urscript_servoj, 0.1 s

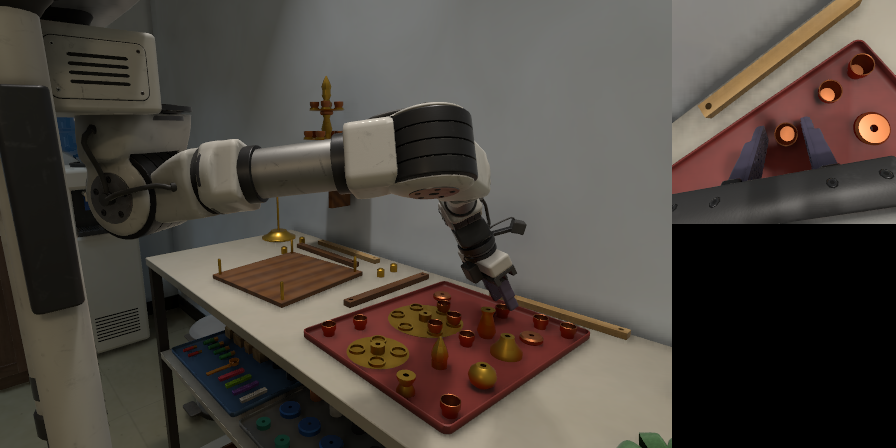R joints 59 100 -110 95 68 -56 -107, 858 -176 44, 46 -21 -86, -42 -91 0, 40. Torso joints 607. Base. Camera 81 -573 387, 63 75 -22, 77 -64 -1
servoj([1.0213, 1.7481, -1.9230, 1.6660, 1.1826, -0.9855, -1.8666])
rq_move(163)
set_torso([0.607])
set_base([0.000, 0.000, 0.0000])

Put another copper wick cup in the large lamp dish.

servoj([1.0178, 1.7258, -1.9380, 1.6592, 1.1544, -0.9749, -1.8551])
rq_move(162)
